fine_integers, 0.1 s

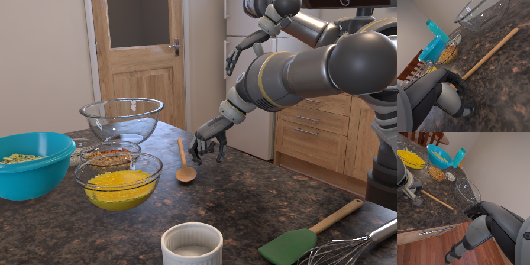R 478 51 204, 0 0 -100, 100 0 0, 81, tips 13 -10 103, 18 89 104, 3 90 105, -11 90 102, -24 88 86. L 566 247 24, 0 0 -100, -98 -20 0, 35, tips 13 -16 104, 20 -63 105, 5 -63 105, -8 -34 56, -18 -33 50. Camera 479 1073 355, 13 -94 -30, -99 -13 -2
47778,5136,20409,-22205,-22221,5,8060,1252,-1034,10329,1776,8898,10428,330,8962,10528,-1056,8989,10218,-2367,8784,8577,56573,24652,2445,-24275,19912,-42,3502,1254,-1578,10417,2003,-6331,10536,521,-6350,10538,-818,-3364,5553,-1774,-3275,5031

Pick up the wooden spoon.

47773,5108,20415,-22209,-22220,8,8060,1252,-1034,10329,1776,8898,10428,330,8961,10529,-1056,8989,10218,-2367,8783,8577,56798,24479,2846,-24274,19910,-43,3505,1241,-1525,10444,1975,-6349,10549,517,-6340,10562,-829,-3432,5559,-1800,-3277,5027
